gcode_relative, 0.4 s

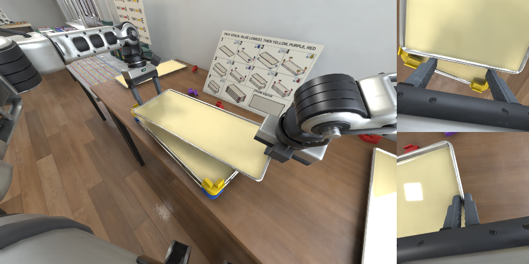R 382 -95 982, 35 -4 -93, -31 -95 -8, 8. L 527 350 979, -7 -18 -98, -95 31 1, 87. Base. Camera 118 24 1281, 67 21 -71, 29 -96 0

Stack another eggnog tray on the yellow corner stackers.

T1 G91 G1 X-22.1 Y38.8 Z-0.2 A0.3 B0.1 C-6.9 S0.0
T2 G91 G1 X23.4 Y21.5 Z-1.0 A-0.2 B0.1 C-6.4 S86.1
